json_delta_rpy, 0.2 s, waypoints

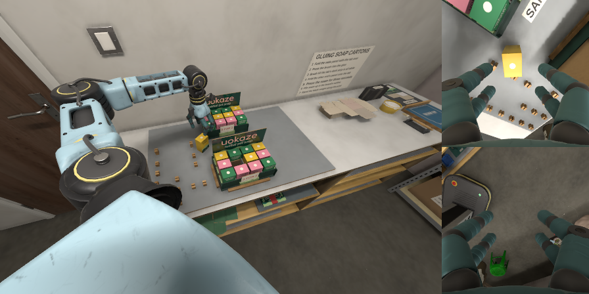R 403 -390 239, 0 0 -100, 45 -89 0, 58, tips 19 -37 131, 19 37 131, -19 38 131, -19 -37 131. L 409 454 163, 0 0 -100, 6 -100 0, 59, tips 19 38 131, 19 -38 131, -19 -38 131, -19 38 131. Base. Head 43 50. Camera 108 53 615, 47 44 -77, 68 -73 0

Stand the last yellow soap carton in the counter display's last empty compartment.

{"right": {"position": {"x": 0.5, "y": -0.1, "z": -0.2}, "thumb": {"thumb_x": 0.0, "thumb_y": -0.6, "thumb_z": 0.0}, "index": {"index_x": 0.0, "index_y": 0.8, "index_z": -0.5}, "middle": {"middle_x": 0.0, "middle_y": 0.1, "middle_z": -0.2}, "ring": {"ring_x": 0.0, "ring_y": -0.6, "ring_z": 0.0}}, "left": {"position": {"x": -3.7, "y": 5.4, "z": -30.7}, "rotation": {"roll": 0.1, "pitch": 0.0, "yaw": 2.8}, "grip": 0.54, "thumb": {"thumb_x": 0.0, "thumb_y": 0.7, "thumb_z": -0.3}, "index": {"index_x": 0.0, "index_y": -0.3, "index_z": 0.2}, "middle": {"middle_x": 0.0, "middle_y": -0.9, "middle_z": -0.2}, "ring": {"ring_x": 0.0, "ring_y": 0.4, "ring_z": 0.0}}, "base": {"forward": 0.0, "left": 0.1, "turn_left": 0.0}, "head": {"pan": -0.1, "tilt": 0.0}}
